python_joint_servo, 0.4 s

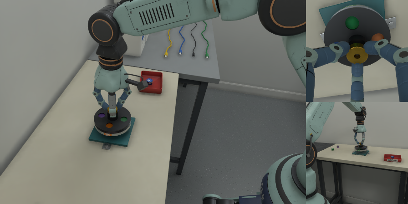R joints 6 27 77 1 65 -55, 552 -61 93, 1 0 -100, 67 74 1, 23, tips 0 -20 146, 17 9 146, -16 10 146. Torso joints 157. Camera 392 411 547, 7 -76 -65, -98 -16 8
arm.servo_j([0.111, 0.469, 1.337, 0.025, 1.132, -0.955])
arm.gripper.move(0.023)
arm.move_thumb(0.000, -0.020, 0.146)
arm.move_index(0.017, 0.009, 0.146)
arm.move_middle(-0.016, 0.010, 0.146)
torso.move(0.157)

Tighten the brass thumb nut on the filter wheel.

arm.servo_j([0.111, 0.467, 1.337, 0.025, 1.132, -0.135])
arm.gripper.move(0.008)
arm.move_thumb(0.000, -0.006, 0.140)
arm.move_index(-0.003, 0.001, 0.136)
arm.move_middle(0.001, -0.002, 0.136)
